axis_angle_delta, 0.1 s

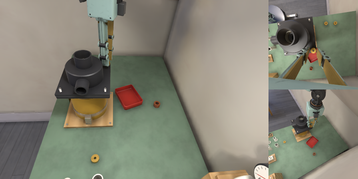R 779 -556 237, -3 3 -100, 96 -27 -3, 35. Camera 250 -584 581, 70 -13 -70, -10 -99 9

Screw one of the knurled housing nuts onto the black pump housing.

position: 0.0 0.0 -0.9; rotation: 0.01 -0.06 1.00 12.4; gripper: 0.0
